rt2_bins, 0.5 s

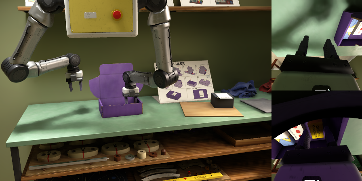R 356 -118 50, 0 0 -100, 23 -97 0, 45. L 302 208 170, 7 -5 -100, 7 -100 6, 47. Base. Camera -1208 -107 534, 97 -3 -25, -3 -100 -1

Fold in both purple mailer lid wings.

0 129 105 195 144 118 160 129 140 122 137 114 102 80 127 128 128 128
